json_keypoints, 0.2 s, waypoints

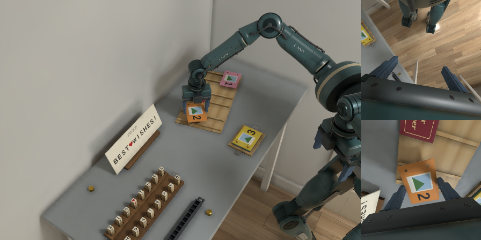R 470 -499 64, 0 0 -100, -98 20 0, 79. L 284 53 320, 0 0 -100, 0 100 0, 110. Base. Camera 880 534 1155, -22 -66 -72, -95 32 0
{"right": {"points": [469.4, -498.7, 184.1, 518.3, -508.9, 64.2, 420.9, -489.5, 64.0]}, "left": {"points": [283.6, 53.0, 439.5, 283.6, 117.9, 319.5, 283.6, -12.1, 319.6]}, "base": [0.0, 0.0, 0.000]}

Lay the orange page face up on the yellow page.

{"right": {"points": [409.4, -432.1, 187.2, 446.7, -404.3, 67.1, 372.0, -460.7, 67.3]}, "left": {"points": [283.4, 53.1, 439.6, 283.5, 118.0, 319.6, 283.5, -12.0, 319.7]}}
